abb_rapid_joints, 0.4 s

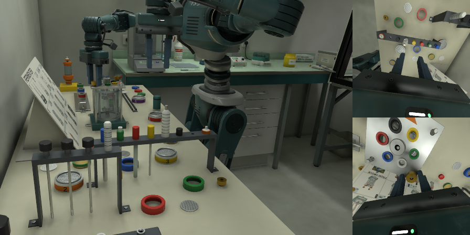R joints 83 13 -89 79 -97 88 -151, 490 -8 195, 0 0 -100, -61 79 0, 34. L joints 102 85 -85 113 -83 105 -65, 359 417 332, 0 1 -100, 100 -5 0, 34. Torso joints 497. Base. Camera 567 1168 449, -32 -89 -32, -95 32 5
T_ROB_R: MoveAbsJ [82.8,12.5,-88.7,79.5,-96.9,88.4,-150.5], vmax, fine, tool0;
T_ROB_R: g_MoveTo 33.8;
T_ROB_L: MoveAbsJ [101.6,85.1,-85.5,112.6,-83.2,104.8,-64.6], vmax, fine, tool0;
T_ROB_L: g_MoveTo 33.7;
Set_torso [496.8];
Set_base [0.0,0.0,0.0];

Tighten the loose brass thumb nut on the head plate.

T_ROB_R: g_MoveTo 0.0;
Set_base [0.0,-0.1,0.0];
